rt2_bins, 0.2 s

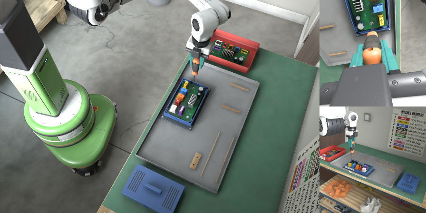R 726 47 207, -1 -3 -100, -98 22 0, 31. Base. Camera 770 -750 1187, -13 49 -86, 97 24 -1

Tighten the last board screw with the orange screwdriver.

0 127 128 128 128 128 214 255 128 128 128
